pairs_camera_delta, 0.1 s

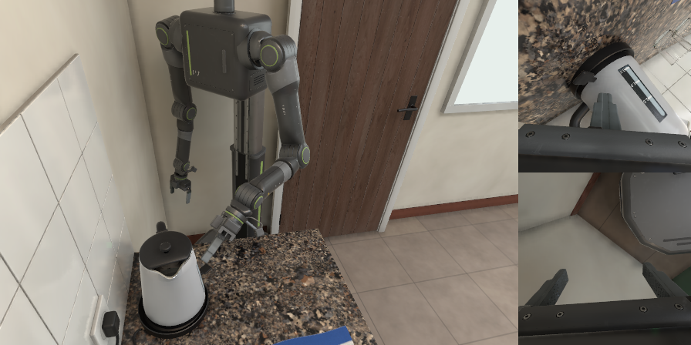R -432 129 1705, -17 83 53, 80 43 -41, 110. L -147 235 866, -56 79 -25, 26 -12 -96, 0. Camera 1688, 4 -82 -57

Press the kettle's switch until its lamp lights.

R: position x=+0 y=+0 z=+0 | L: position x=-3 y=+11 z=+13 rotation rx=+0.2 ry=-1.5 rz=-1.0 grip=+1
